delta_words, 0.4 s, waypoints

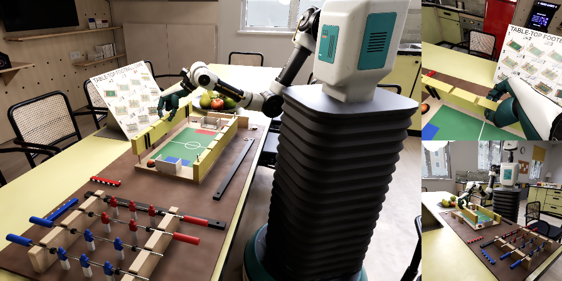R -175 405 1020, -17 90 -39, -93 -1 38, 15, tips 14 32 124, 24 62 126, 6 62 125, -10 43 56, -22 42 51. Base. Camera 1286, 0 45 90, 100 0 0

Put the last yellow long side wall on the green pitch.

R down 38 tipaway 0 close 15t503517494i499494498m499490496r500500500l500500500 B500500500
